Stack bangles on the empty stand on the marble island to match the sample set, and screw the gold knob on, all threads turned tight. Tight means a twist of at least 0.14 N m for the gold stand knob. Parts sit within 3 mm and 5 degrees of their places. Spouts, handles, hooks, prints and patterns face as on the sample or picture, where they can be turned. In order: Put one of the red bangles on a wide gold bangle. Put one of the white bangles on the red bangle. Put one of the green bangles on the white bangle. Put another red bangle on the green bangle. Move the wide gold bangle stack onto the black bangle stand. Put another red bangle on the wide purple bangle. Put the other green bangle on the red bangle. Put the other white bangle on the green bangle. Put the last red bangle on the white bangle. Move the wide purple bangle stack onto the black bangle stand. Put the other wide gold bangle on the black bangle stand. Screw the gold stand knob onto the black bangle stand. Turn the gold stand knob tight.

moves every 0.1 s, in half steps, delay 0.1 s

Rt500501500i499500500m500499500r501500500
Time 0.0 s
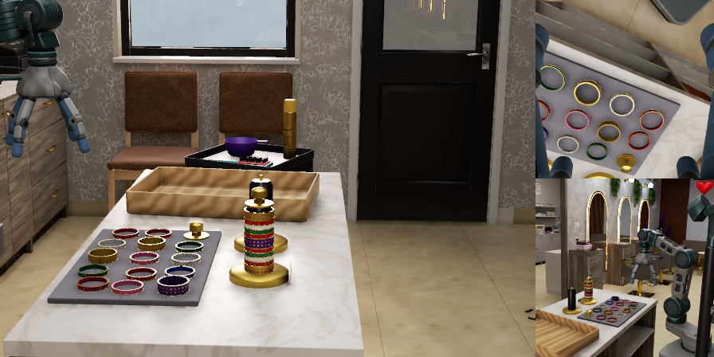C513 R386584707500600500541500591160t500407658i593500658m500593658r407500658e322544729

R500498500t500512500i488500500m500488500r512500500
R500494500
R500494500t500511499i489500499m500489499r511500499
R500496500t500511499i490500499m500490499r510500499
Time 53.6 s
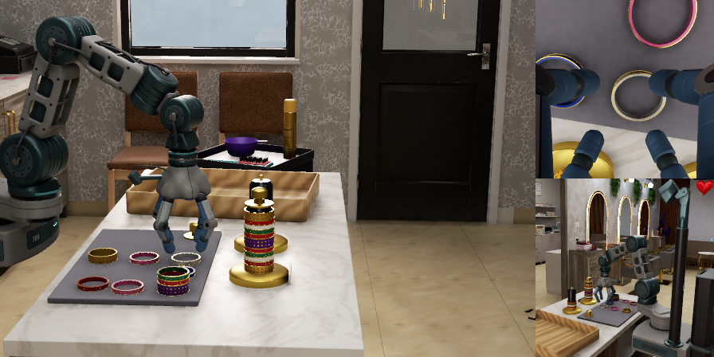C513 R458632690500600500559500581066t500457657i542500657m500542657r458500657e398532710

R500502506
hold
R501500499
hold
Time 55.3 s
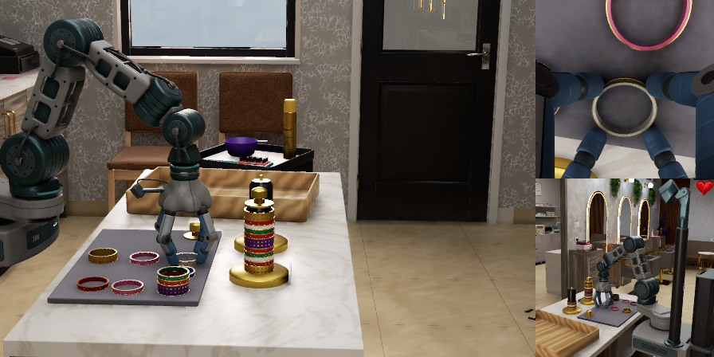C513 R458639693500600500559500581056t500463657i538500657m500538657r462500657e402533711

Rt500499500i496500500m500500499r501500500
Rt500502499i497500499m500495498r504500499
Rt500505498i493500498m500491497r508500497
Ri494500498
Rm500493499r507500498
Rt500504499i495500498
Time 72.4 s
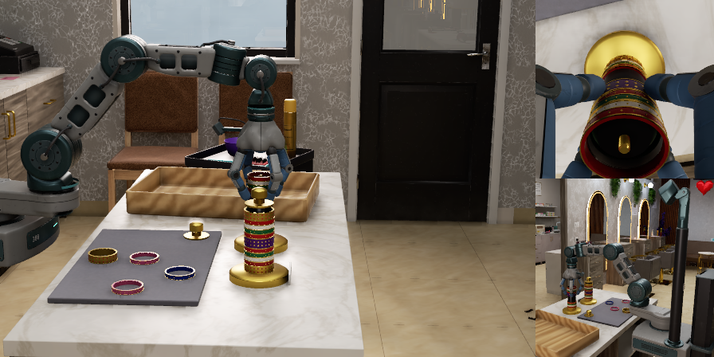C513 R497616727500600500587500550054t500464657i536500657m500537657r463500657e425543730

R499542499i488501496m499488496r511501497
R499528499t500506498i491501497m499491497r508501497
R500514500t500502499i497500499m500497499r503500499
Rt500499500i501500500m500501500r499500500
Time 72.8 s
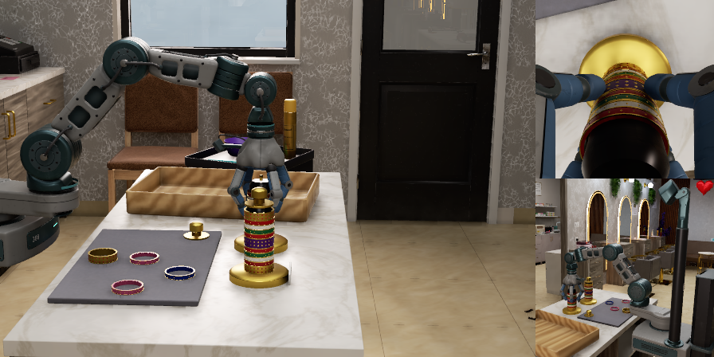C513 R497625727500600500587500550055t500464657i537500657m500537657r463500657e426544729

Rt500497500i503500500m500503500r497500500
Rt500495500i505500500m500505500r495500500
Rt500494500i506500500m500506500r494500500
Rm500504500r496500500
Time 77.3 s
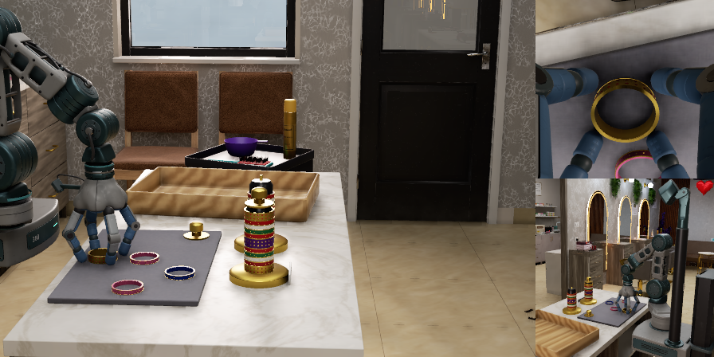C513 R415639695500600500587500550069t500456657i544500657m500544657r456500657e361528706

hold
Rt500504500i495500500
Rt500504500i495500500m500496500r504500500
Rt500504500i495500500m500496500r504500500
Rt500504500i495500500m500496500
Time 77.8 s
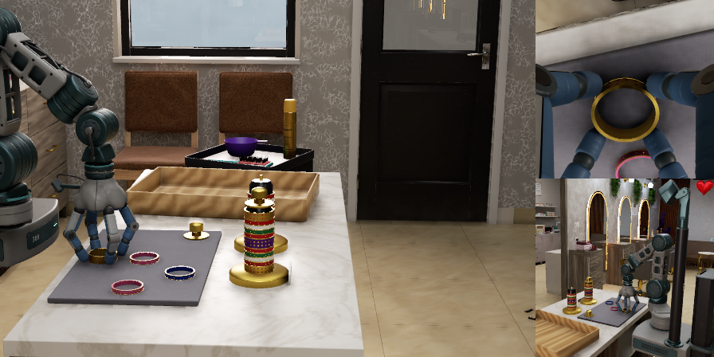C513 R415639695500600500587500550058t500462657i538500657m500538657r461500657e361528706

Rt500499500i499500500m500499500r500500501
Rt500502499i495500498m500495498r505500499
Rt500506498i490500497m500490497r510500497
Rt500508498i487500496m500488496r513500496
Ri488500496r512500496
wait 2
R504480502
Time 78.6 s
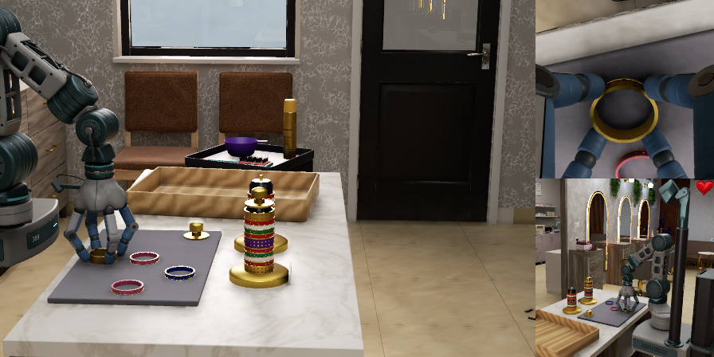C513 R415639695500600500587500550054t500463657i536500657m500536657r463500657e361528706

R510460505e479500492
R531444512e488500487
R552434520e510500493
R574432529
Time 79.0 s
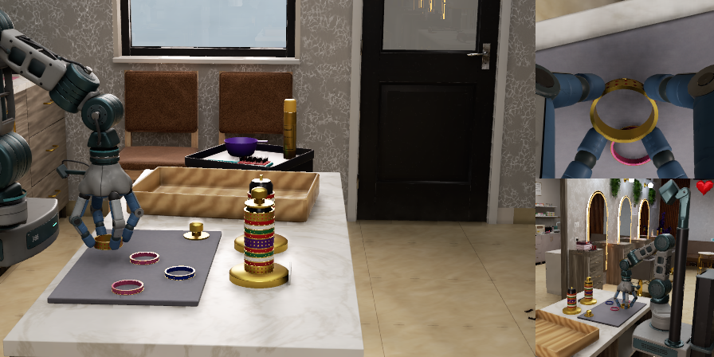C513 R419630697500600500587500550054t500463657i536500657m500536657r463500657e358528705

R588434535
R594440535
R596446538
R598450540
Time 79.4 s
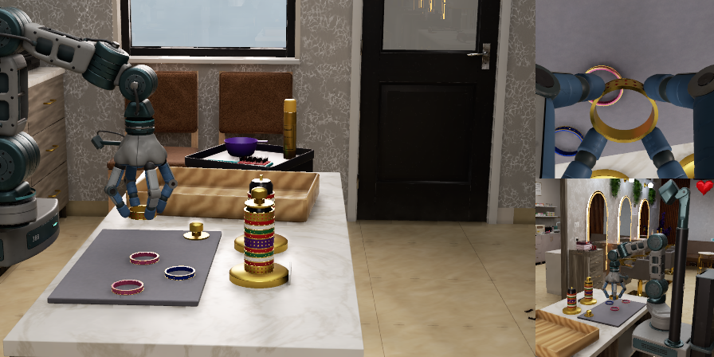C513 R437617704500600500587500550054t500463657i536500657m500536657r463500657e367527707

R599452538
R599456538
R601458540
R602460541
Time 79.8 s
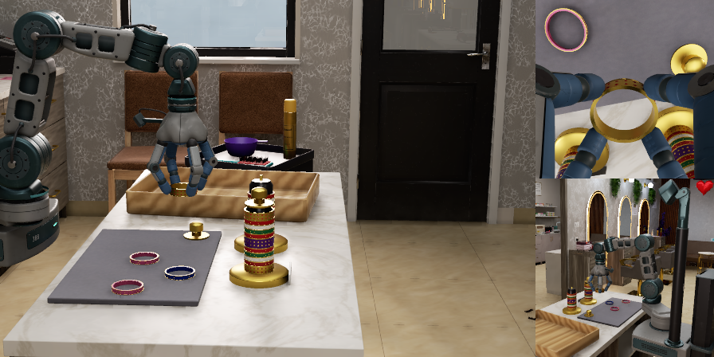C513 R458606712500600500587500550054t500463657i536500657m500536657r463500657e385529711

R603464540
R603468540
R605472541
R596482538
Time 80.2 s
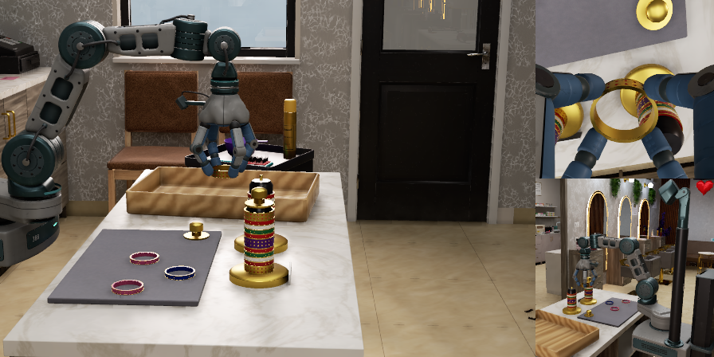C513 R483598722499600500587500550054t500463657i536500657m500536657r463500657e411537720

R585492532
R560506523
R535514514
R515510505
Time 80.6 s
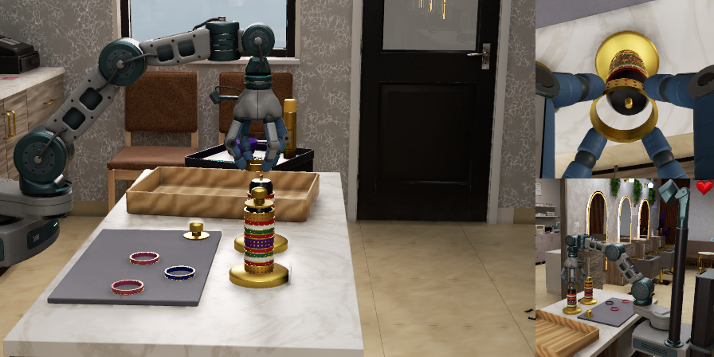C513 R496599727499600500587501550054t500463657i536500657m500536657r463500657e425545726

hold
R501500499
hold
R499502499
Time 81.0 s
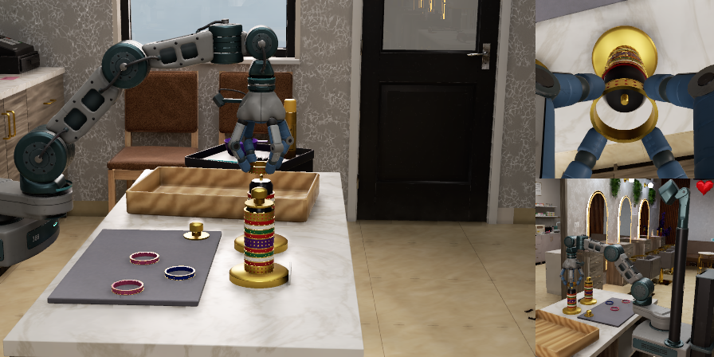C513 R497599727500600500587500550054t500463657i536500657m500536657r463500657e426546726

R499514501
R499528501
R500540500
R500544500
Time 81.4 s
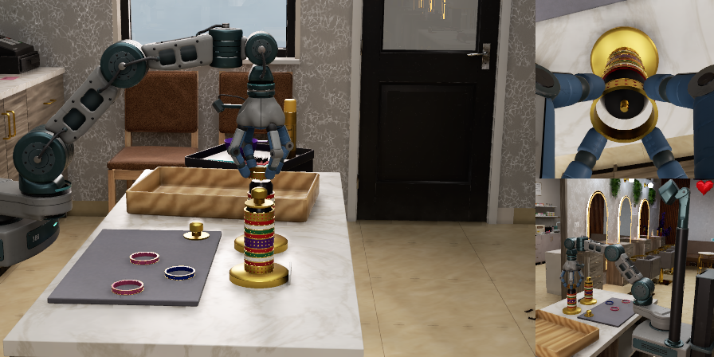C513 R497603727500600500587500550054t500463657i536500657m500536657r463500657e425545725

R500538500
R500526500t500505499i491499498m500492498r509499498
R499514501t500502499i497500499m500497499r503500499
Rt500499500i501500500m500501500r499500500
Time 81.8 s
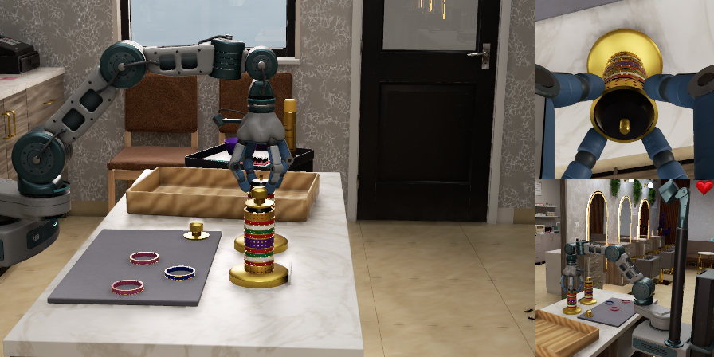C513 R497611727500600500587500550054t500463657i536500657m500537657r463500657e425546725

Rt500497500i503500500m500503500r497500500
Rt500495500i505500500m500505500r495500500
Rt500494500i507500500m500506500r494500500
Rt500496500i505500500r496500500
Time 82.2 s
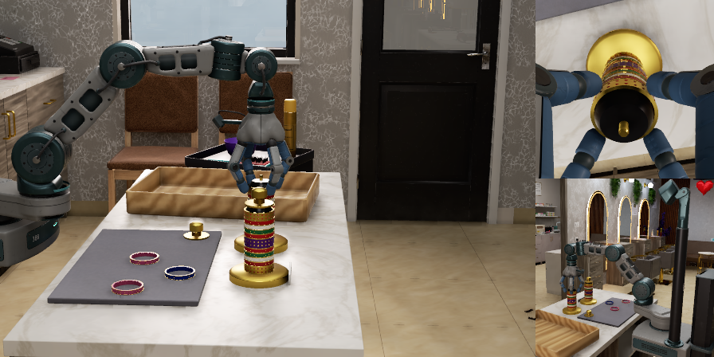C513 R497611728500600500587500550065t500458657i541500658m500541657r458500657e424545725

hold
hold
hold
R500482500500484500500
R500462500500466500500t500505500i494500500m500495500r506500500
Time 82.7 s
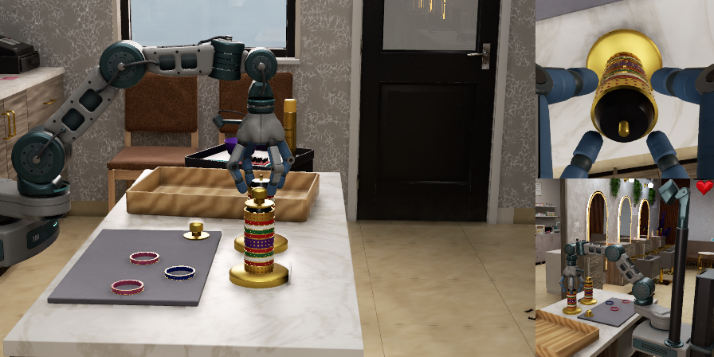C513 R497611728500600500586500551069t500456657i544500658m500544657r456500657e424545725

R499448501500460500500t500511500i489500500m500489500r511500500
R493448501500460500500t500502501i498500500m500499500r501500500e500490508
R471458508500460500500t500503499i493500498m500494498r506500498e476472509
R444474514500460500500t500504500i496500500m500496500r504500500e448458503
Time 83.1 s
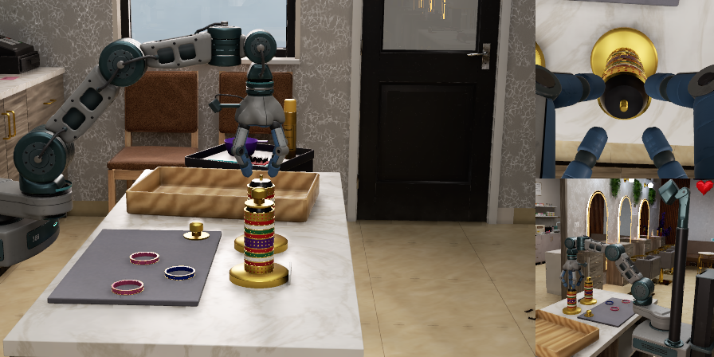C513 R496600728500600500568500574057t500462657i538500658m500539657r462500657e424544725

R417494520500462500500t500505500m500496500r504500500e419450496
R402514521500462500500m500498501r503500501
R400534522499460501500t500501500i497500500m500498500r502500500
R407552521500460503500t500504499i492500498m500492498r508500498
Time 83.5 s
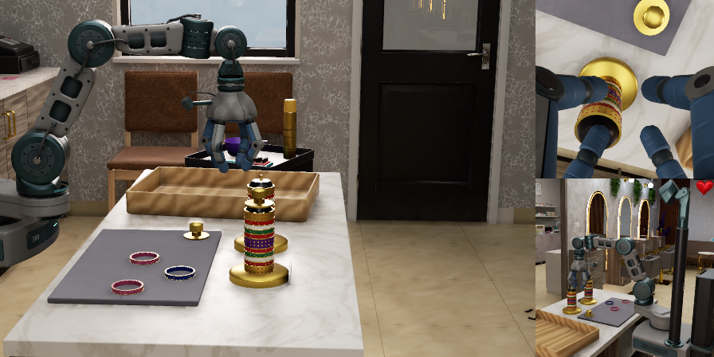C513 R475602733501600500540500592048t500467657i533500657m500534657r467500657e403533724

R423574520500462503500t500501500i498500500m500499500r502500500
R439586514501462501500i502500501r499500501
R459588509501460501500t500498501i504500501
R474584505501464501500
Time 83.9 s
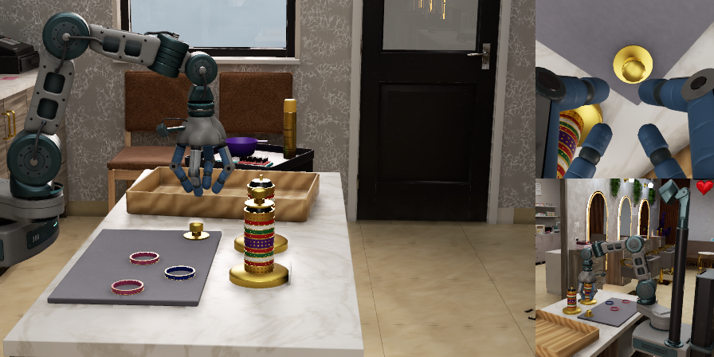C513 R462619736500600500512500599045t500468657i531500658m500532657r468500657e395530722

R487566504500478500500r499500500
R496544501500492500500
R499520501
hold
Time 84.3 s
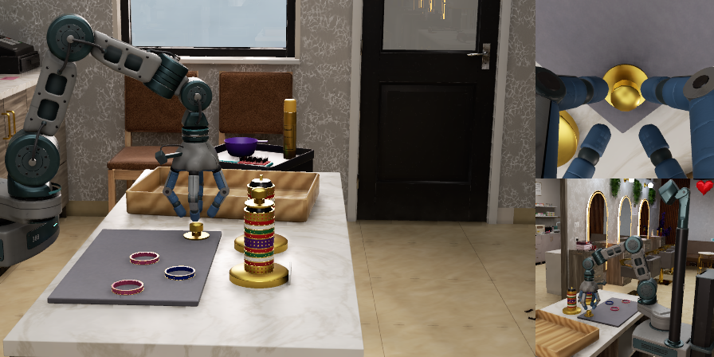C513 R461629736500600500502500600047t500467658i533500658m500533657r467500657e398531722

R500500500500500500500
hold
R500502500
R500516500
R499532501
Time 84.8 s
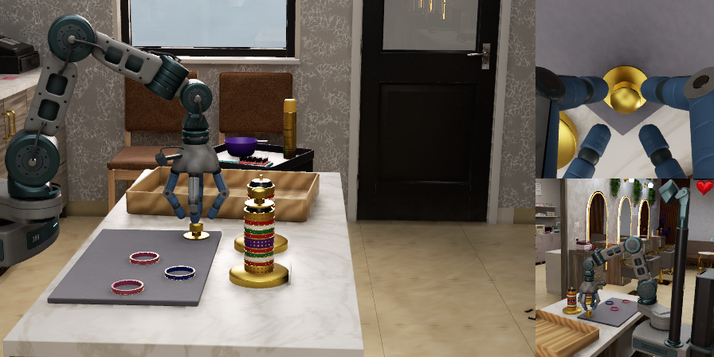C513 R460630736500600500502500600047t500467658i533500658m500533657r467500657e398532722

R500538500
R500532500
hold
R500506500
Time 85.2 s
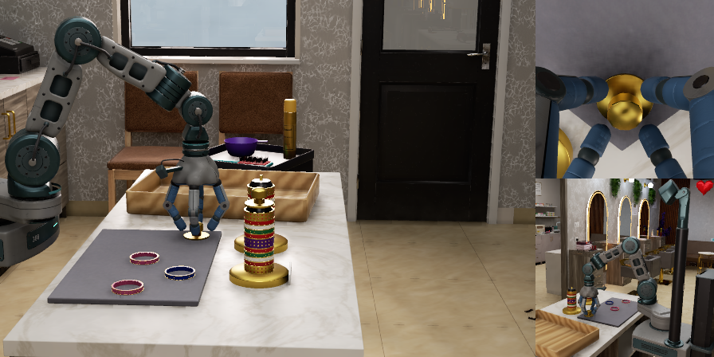C513 R460637737500600500502500600047t500467658i533500658m500533657r467500657e401533723

R500500500
Rt500505500i495500500m500496501r505500500
hold
Rt500506500i495500500m500496500r505500500
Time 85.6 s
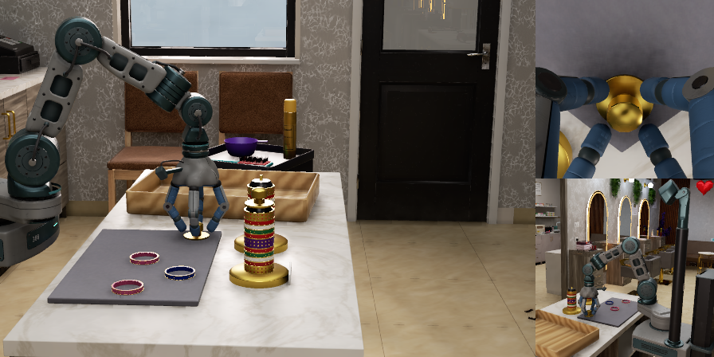C513 R460637737500600500502500600041t500471658i529500658m500530658r471500657e401533723

Rt500506500i495500500m500494500r505500500
Rt500506500i495500500m500494500r505500500
Rt500506500i495500500m500495500r505500500
Rt500501500i495500500m500494500r505500500
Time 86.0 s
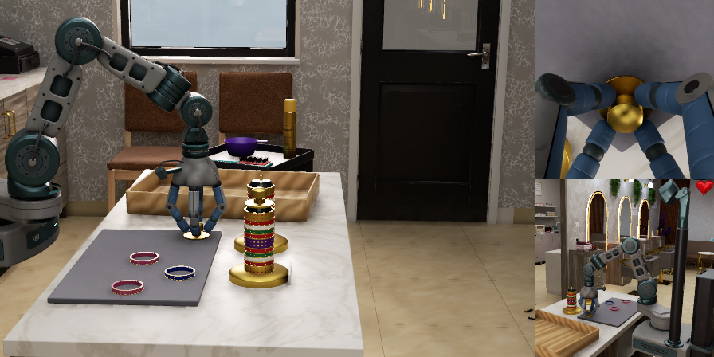C513 R460637737500600500502500600029t500477658i524500658m500525658r476500658e401533723

Rt500502499i498500499m500498499r501500499
Rt500507496i490500495m500489495r509500495
Rt500513494i482500491m500482491r517500491
Rt500516492i477500488m500476487r523500488
Rm500477488r522500489
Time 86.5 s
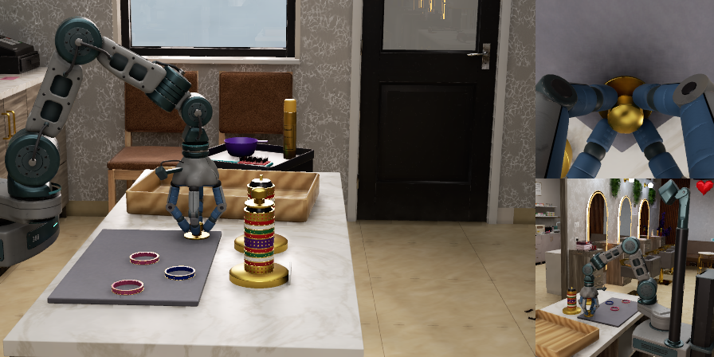C513 R460637737500600500502500600026t500478657i523500657m500524658r477500657e401533723

hold
hold
R500484500500484500500
R500464500500468500500
R503436497500460500500
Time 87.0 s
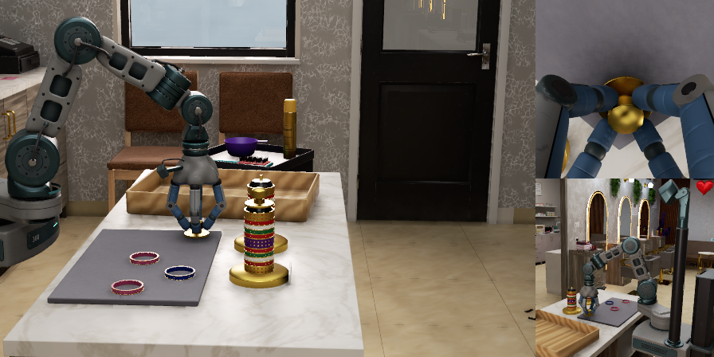C513 R460633737500600500491500600026t500479657i522500657m500523657r478500657e399532723

R509414497500460500500
R519404496500460500500
R530404494500460500500
R544408489500460500500
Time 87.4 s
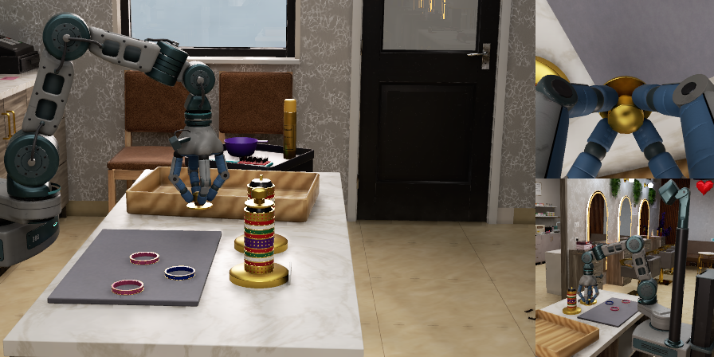C513 R463617736500600500466500594026t500479657i522500657m500523657r478500657e395531721

R556414486499462501500
R567424484499462501500
R577434483500460500500
R587448479500460500500
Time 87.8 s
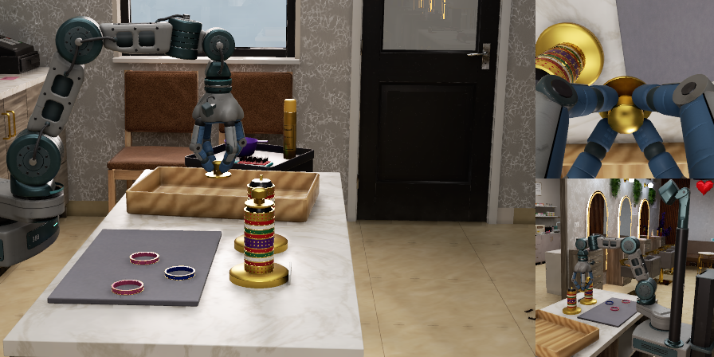C513 R477597732500600500437500578026t500479657i522500657m500523657r478500657e406534723

R588464477500460500500
R581488481500460500500
R566506485500464500500
R544518489499478499500
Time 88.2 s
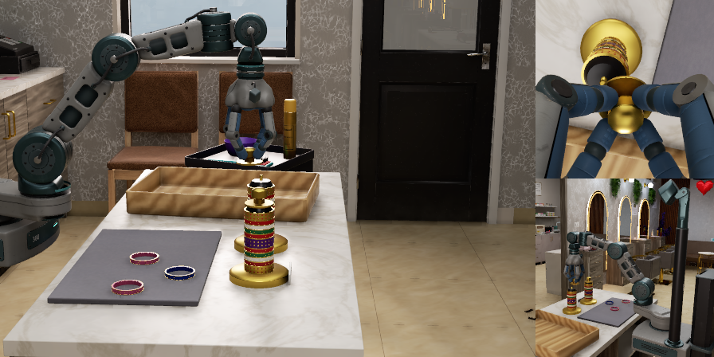C513 R494593728499600500418499557026t500479657i522500657m500523657r478500657e424544726

R523524492
R507516499
R503506500501500499500
hold
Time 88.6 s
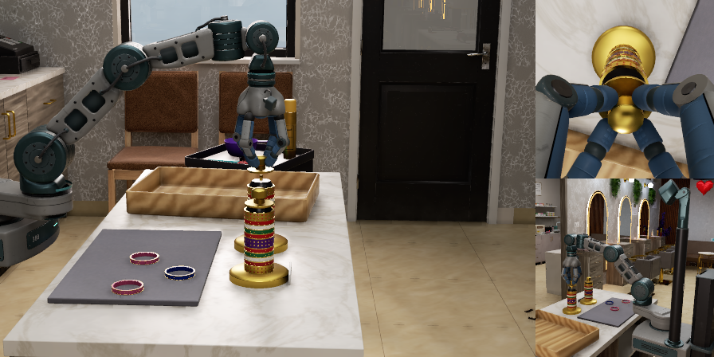C513 R497597727500600500416500554026t500479657i522500657m500523657r478500657e426547726

hold
hold
hold
hold
R499498499
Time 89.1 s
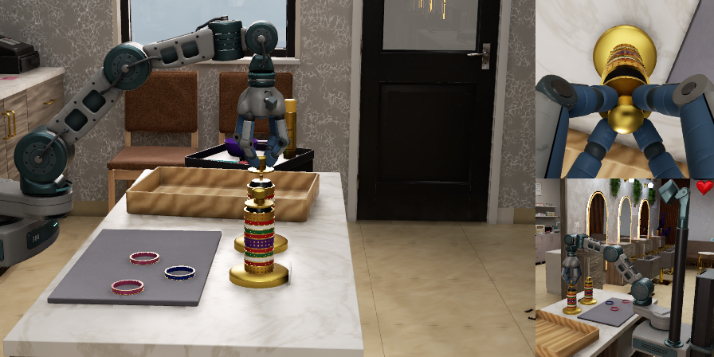C513 R497597727500600500416500554026t500479657i522500657m500523657r478500657e426546726

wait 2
Rt500514494m500477488r521500490
R500500500
hold
R500502500
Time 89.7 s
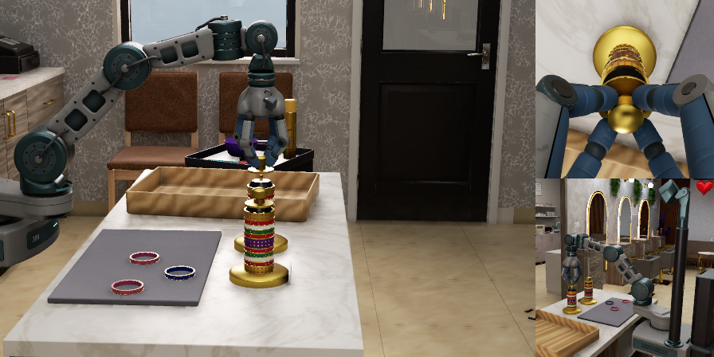C513 R497596727500600500416500554026t500479657i522500657m500523657r478500657e426546726

R500504500
R500506500
R500508500
R499510501
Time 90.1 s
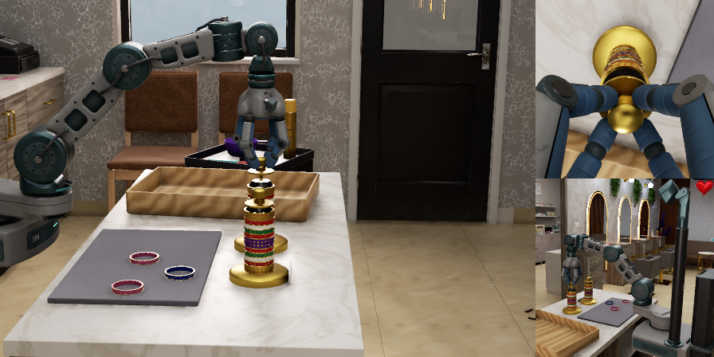C513 R497597727500600500416500554026t500479657i522500657m500523657r478500657e426546726

R500510500
R500510500
R500512500e497504491
R500512500e496502490
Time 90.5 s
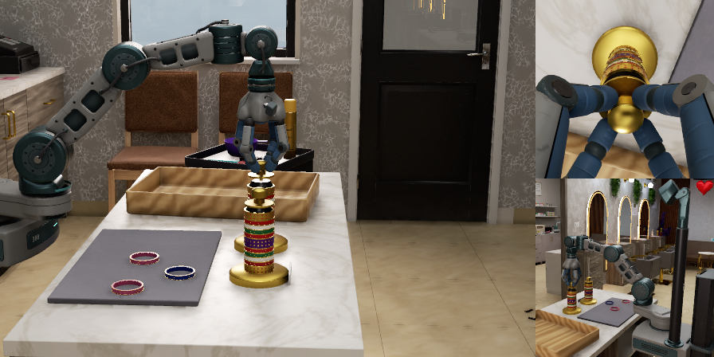C513 R497600727500600500416500554026t500479657i522500657m500523657r478500657e426546726

R499508499e497500494
R500498500
hold
hold
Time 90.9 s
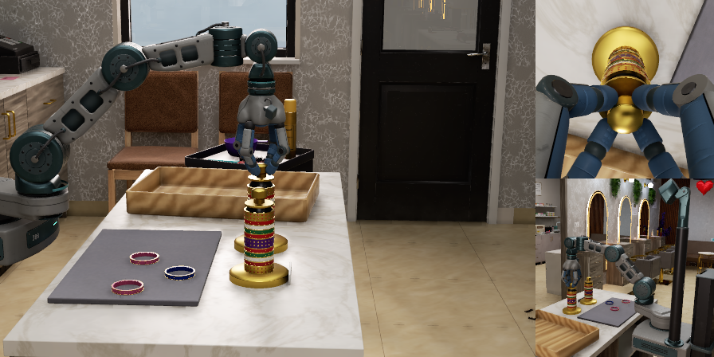C513 R497601727500600500416500554026t500479657i522500657m500523657r478500657e426547724

hold
hold
hold
R499500499500546500500
R499500499500594500500
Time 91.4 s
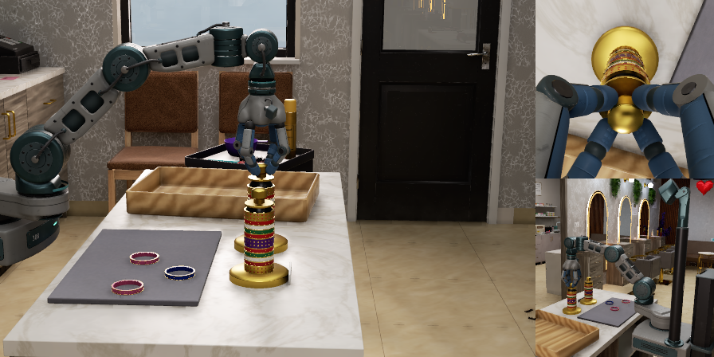C513 R497601727500600500423500564026t500479657i522500657m500523657r478500657e426547725

R497502500500612500500
R497502500500614500500
R497502500499614501500
R497502500499614501500
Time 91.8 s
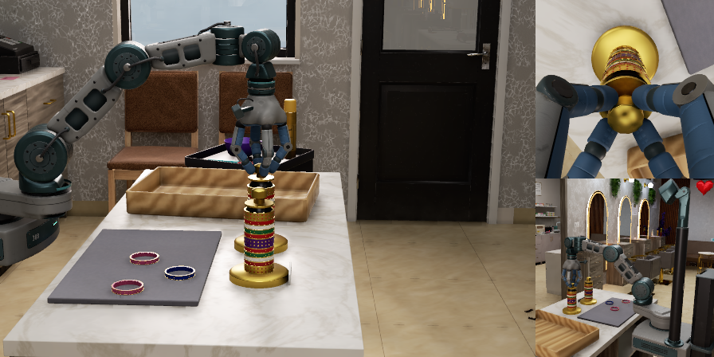C513 R497601727500600501485499599026t500479657i522500657m500523657r478500657e426546728

R497502500499612501500
R497502500500612500500
R499502501499612501500
R499502501499612501500
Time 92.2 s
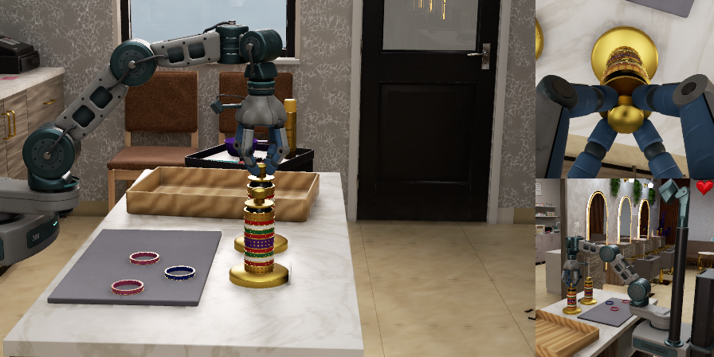C513 R497601727500600501563499578025t500479657i522500657m500523657r478500657e428545734

R499502501499614501500
R499502501500614500500
R499502501500612500500
R499502501500612500500
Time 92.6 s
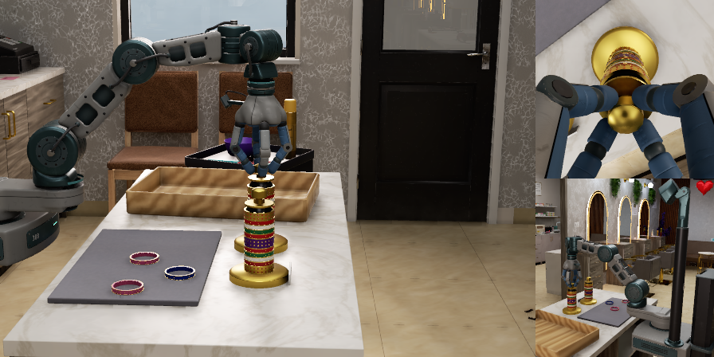C513 R497601727500600500600500506025t500479657i522500657m500523657r478500657e429545739

R500502500500614500500
R500502500500614500500
R500502500500614500500
R500502500501614501500
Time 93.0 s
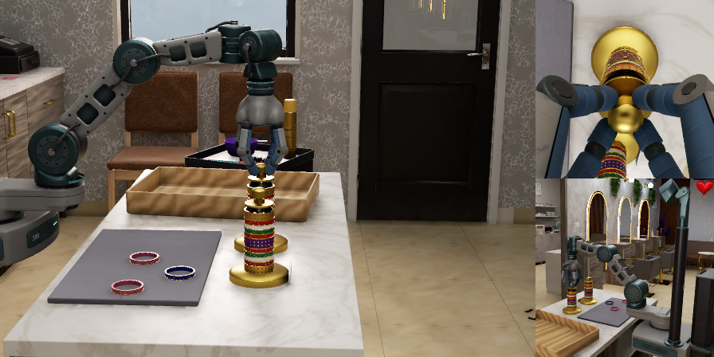C513 R497601727501600500564499423025t500479657i522500657m500523657r478500657e429545740

R500502500501614501500
R499502499500614500500
R499502499500612500500
R499502499501614501500t500510495i483500491m500482491r516500492
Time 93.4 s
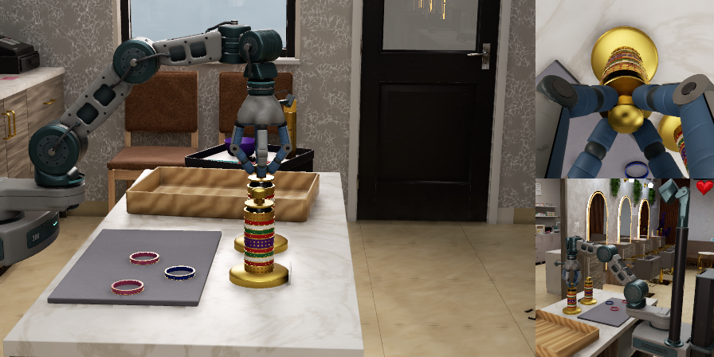C513 R497601728501600500496500400025t500479657i523500657m500523657r478500657e429545740

R499502499501614501500t500503499i494500498m500494498r505500498
R499502499500598500500t500499500i501500500m500501500r499500500
R499502499500522500500t500497500i503500500m500503500r497500500
R499502499500438500500t500496500i505500500m500505500r495500500
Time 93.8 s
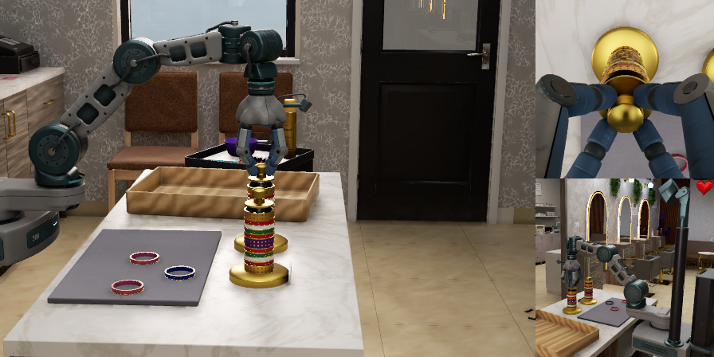C513 R497601727500600500431500427029t500477658i525500658m500524658r477500657e429545740

R499500499500394500500t500490500i509500500m500510500r490500500
R500500500500384500500t500490500i507500500m500507500r492500500
R500500500500384500500t500494500
R500500500500386500500t500499500i501500500
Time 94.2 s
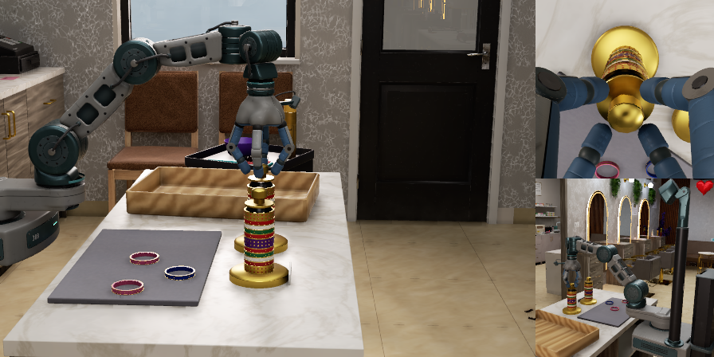C513 R497601727500600500498500400047t500466658i532500658m500532658r468500657e430545741

R500500500500386500500
R500500500500386500500t500501500
R500500500500386500500
R500500500500386500500
